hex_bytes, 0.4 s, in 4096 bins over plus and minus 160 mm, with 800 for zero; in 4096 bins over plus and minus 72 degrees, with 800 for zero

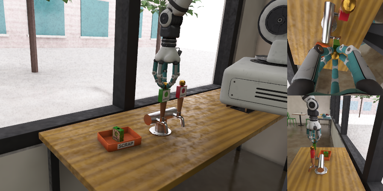R 103 212 915, 1 100 0, 1 0 -100, 23, tips 0 -20 147, 19 -7 148, 12 15 148, -11 16 148, -17 -5 148. Base. Camera 464, 2 28 96, 100 -7 0

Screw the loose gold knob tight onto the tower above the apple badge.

8008028038007F7D05F9880090475D6D88667127476FE7128D16E67049398566FA800800800
